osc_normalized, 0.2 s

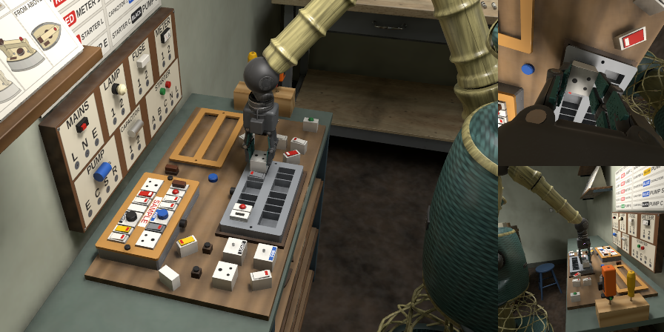R 638 -99 106, 1 0 -100, -100 -3 -1, 43. Camera 329 1011 965, 23 -75 -62, -96 -29 -1

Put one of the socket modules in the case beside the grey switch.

[0.001, 0.005, -0.028, 0.000, 0.000, 0.000, 0.46]
